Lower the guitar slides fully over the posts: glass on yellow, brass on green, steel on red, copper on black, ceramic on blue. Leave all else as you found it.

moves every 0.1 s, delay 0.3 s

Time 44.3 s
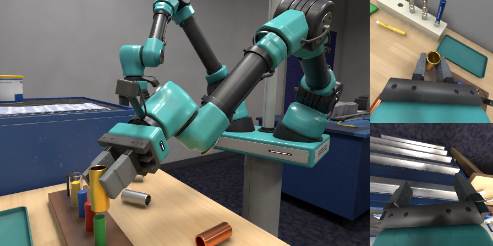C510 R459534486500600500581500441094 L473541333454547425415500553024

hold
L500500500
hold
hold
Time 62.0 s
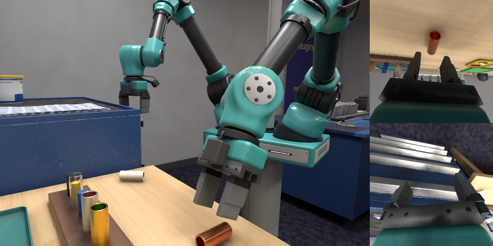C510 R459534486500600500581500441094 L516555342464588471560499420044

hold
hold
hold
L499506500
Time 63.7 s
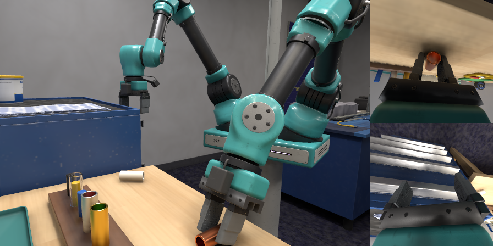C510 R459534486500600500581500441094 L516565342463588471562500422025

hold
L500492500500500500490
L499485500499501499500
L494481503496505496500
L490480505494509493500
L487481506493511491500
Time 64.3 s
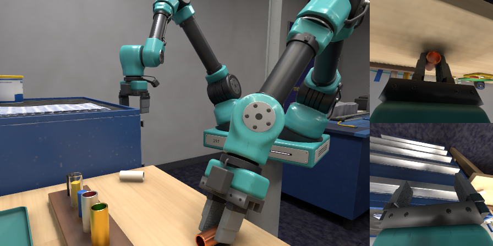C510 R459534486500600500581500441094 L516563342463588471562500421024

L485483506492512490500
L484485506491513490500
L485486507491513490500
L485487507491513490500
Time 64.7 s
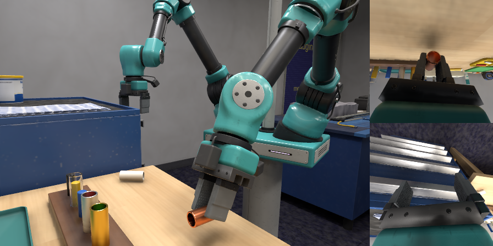C510 R459534486500600500581500441094 L511555344468589467549486414024

L484487507491514490500
L484488506491513490500
L484488506491513490500
L485490507491513490500
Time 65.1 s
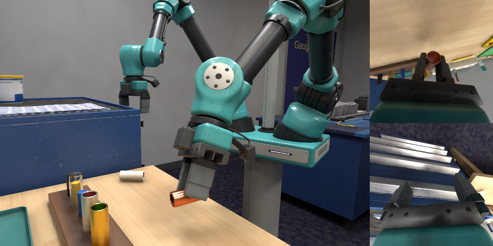C510 R459534486500600500581500441094 L504549347475588461528468410024

L485490507491513489500
L484491507491513489500
L483491507491513490500
L484492506491513490500
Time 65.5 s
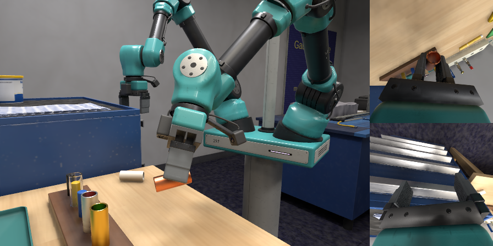C510 R459534486500600500581500441094 L498544350479586453503453412024

L484492506492513490500
L484493506492513490500
L484494507491513490500
L484495507491513490500
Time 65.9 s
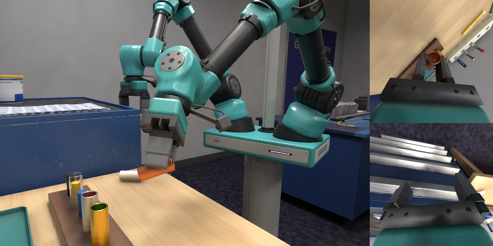C510 R459534486500600500581500441094 L491541353482582445477442421024

L484495506491513490500
L484495506491513490500
L483496508491514490500
L484497507491513490500
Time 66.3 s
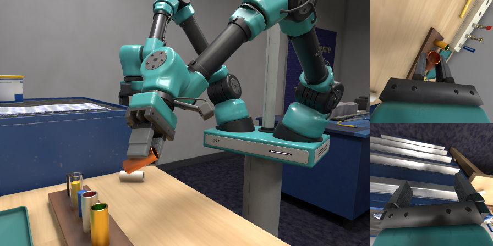C510 R459534486500600500581500441094 L484538356483577438454438436024

L484497506491513490500
L483498507491513490500
L483498508491513490500
L483499507492514490500
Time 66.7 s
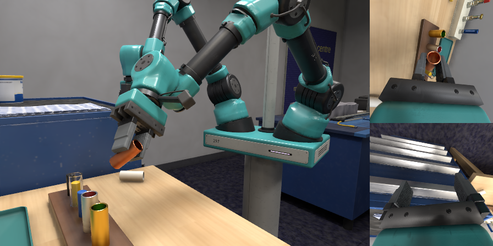C510 R459534486500600500581500441094 L477536359481570431433439457024

L483499506492514490500
L483500507491513490500
L483500508491513490500
L483501507491513490500
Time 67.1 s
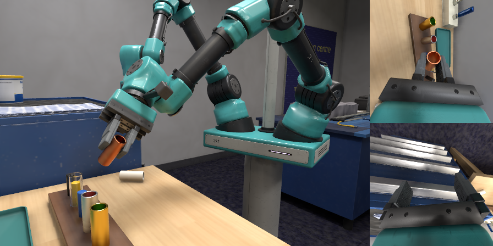C510 R459534486500600500581500441094 L469536362476564427418447480024

L484501507491513490500
L483502508491514490500
L483501508491514490500
L483502507491513490500
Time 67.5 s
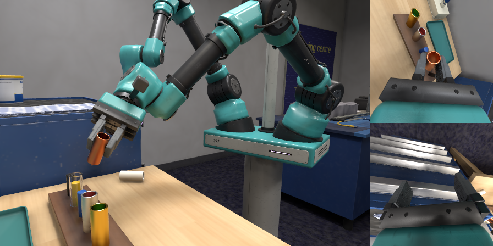C510 R459534486500600500581500441094 L462536366471558424409459504024

L483502507491513490500
L483502508491513490500
L483502508491513490500
L484504507492513491500
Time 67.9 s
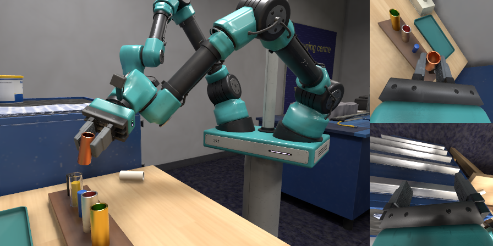C510 R459534486500600500581500441094 L454537369463552423407476528024

L485505506493512491500
L490507504495508494500
L495510503497504497500
L499507501
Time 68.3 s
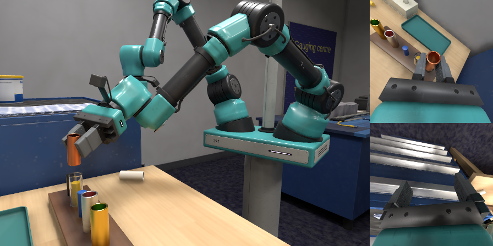C510 R459534486500600500581500441094 L447538373456548424412494548024

hold
hold
L500500500
hold
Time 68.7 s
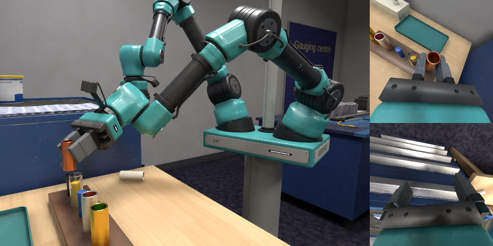C510 R459534486500600500581500441094 L445541374453547425415500553024

hold
L500502500
L500505500
L500508500
L500512500
L500517500
L500520500
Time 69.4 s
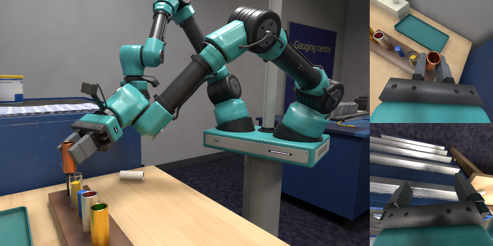C510 R459534486500600500581500441094 L445543374454547425415500553024

L500519500
L500518501
L500512500
L500507500
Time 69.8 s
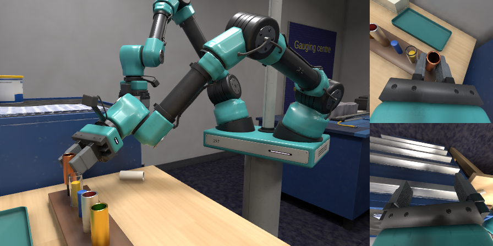C510 R459534486500600500581500441094 L445551374454547425415500552024

hold
hold
hold
L500501500500500500510
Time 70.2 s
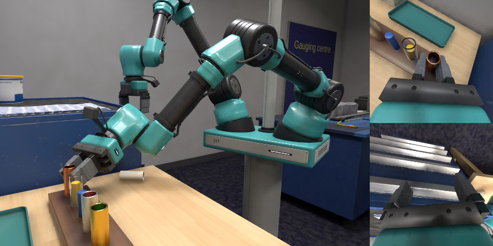C510 R459534486500600500581500441094 L445555374454546425415500552024

L500501500500500500508
hold
hold
L502497503
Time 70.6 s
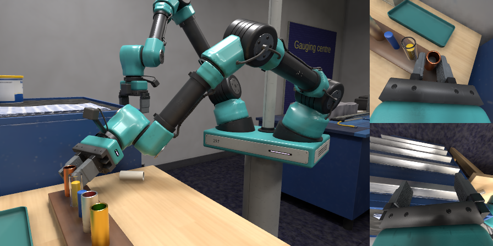C510 R459534486500600500581500441094 L445555374453547425415500552034

L505493509
L508490512502499501500
L511490512506496502500
L512493510509492503500
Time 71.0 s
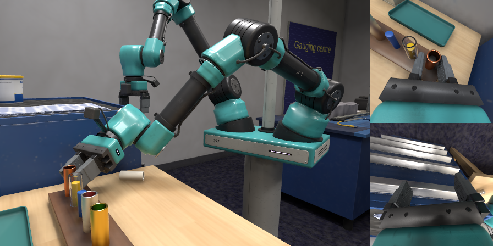C510 R459534486500600500581500441094 L446554376453547425415500553032

L510497506511489505500
L510501502513488505500
L510501502514488505500
L510501504514488506500
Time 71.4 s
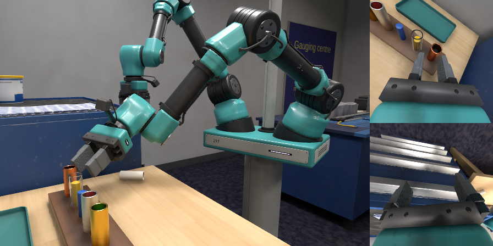C510 R459534486500600500581500441094 L451551380459554426410490543032

L510502505513488506500
L509502505513488506500
L509502505514487506500
L509501505514487506512
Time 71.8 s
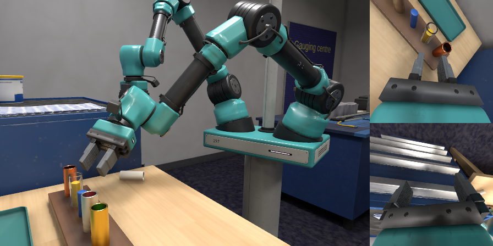C510 R459534486500600500581500441094 L455552381467565432406475522032

L508502506513488506500
L508502507513488506500
L508502508513487506500
L508501508513487506500
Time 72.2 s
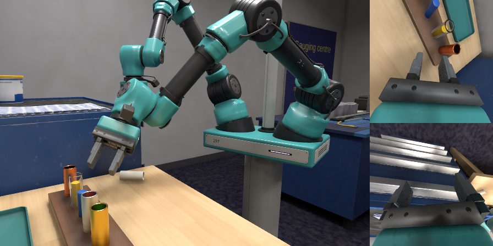C510 R459534486500600500581500441094 L459553383472576441407464497044

L508502508513487506500
L507502508513487507500
L507502509513488507500
L506501509513488506500
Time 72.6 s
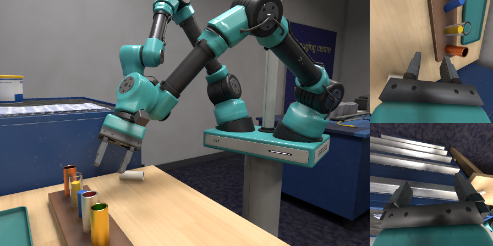C510 R459534486500600500581500441094 L463553387475584452413459472044

L506501509512487506500
L505502509512487506500
L506502510513487507500
L505501510513487507500
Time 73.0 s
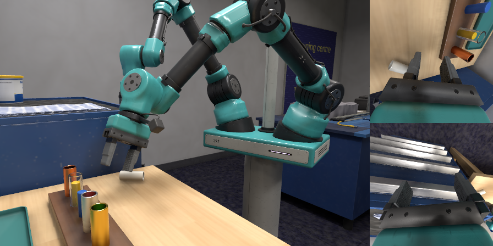C510 R459534486500600500581500441094 L466554391475590464425458448044

L505501510513487506500
L504501510513488506500
L504501510512488507500
L504501510512487507500
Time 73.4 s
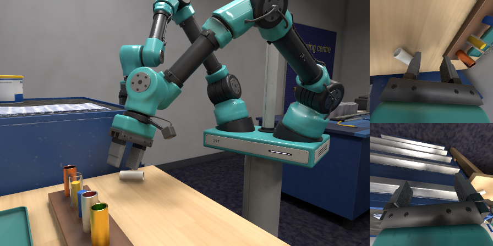C510 R459534486500600500581500441094 L468555395471593477442464427044

L503501510512486506500
L503500510512487506500
L503500510513487507500
L503501510513487507500
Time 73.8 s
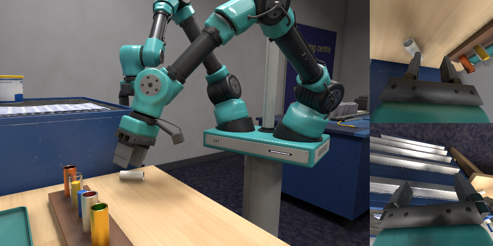C510 R459534486500600500581500441094 L470555399466593488462475411044

L503501510512487506500
L502500508511488505500
L502499507510489505500
L501499505507492504500
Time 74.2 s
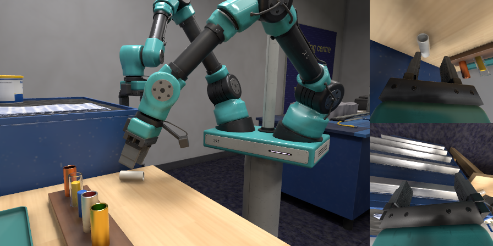C510 R459534486500600500581500441094 L471555404458591498482490402044

hold
L500500501501499500500
hold
hold
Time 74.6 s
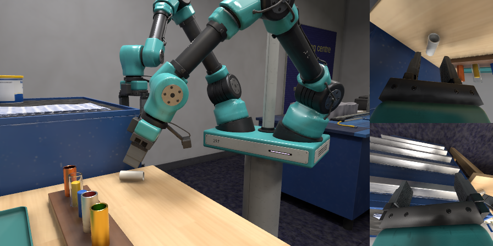C510 R459534486500600500581500441094 L471555406453588502494499400044

hold
L500506500
L499513501500500500488
L499519501500499500500
L500521501
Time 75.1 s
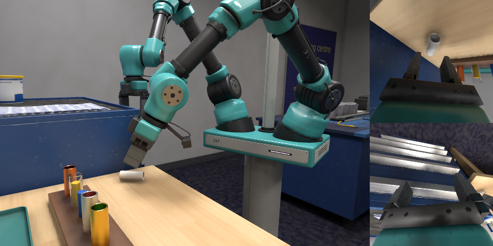C510 R459534486500600500581500441094 L471555406453588502495500400044

L500518501
L500511500
L500505500
L500502500
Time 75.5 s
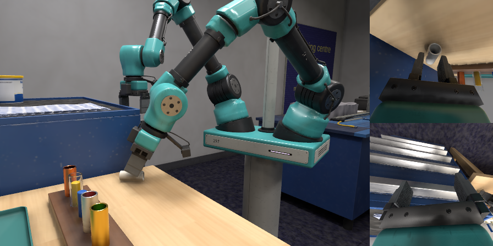C510 R459534486500600500581500441094 L471563406453588502496500400032

hold
L500500500500500500486
hold
hold
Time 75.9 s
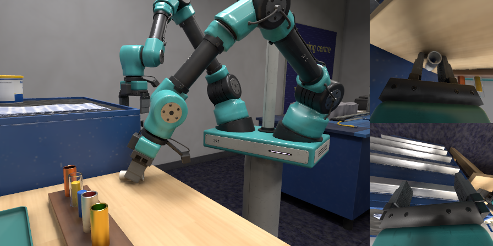C510 R459534486500600500581500441094 L471565406453588502496500400032

hold
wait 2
L500493499500500500490
L500487498499501500500
L500485493496505499500
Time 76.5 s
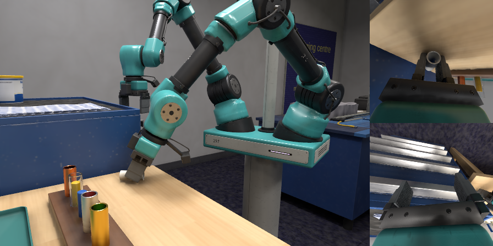C510 R459534486500600500581500441094 L471565406453588502496500400024

L500487487492509498500
L499490483489511498500
L499494481488513497500
L499496480488513497500
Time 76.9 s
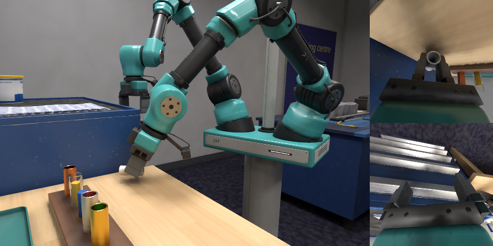C510 R459534486500600500581500441094 L471560404454589501490496401024

L499495480488513497500
L499495481488513497500
L499494480487513497500
L498494480487513496500
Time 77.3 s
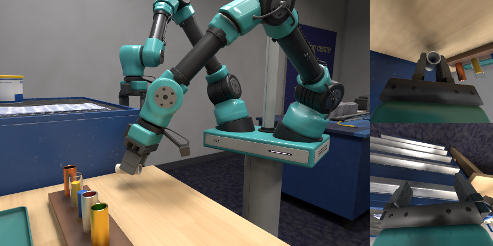C510 R459534486500600500581500441094 L471558396457590493471479407024

L497494481487512496500
L498494482487512496500
L498494482488512496500
L498493482488513496500
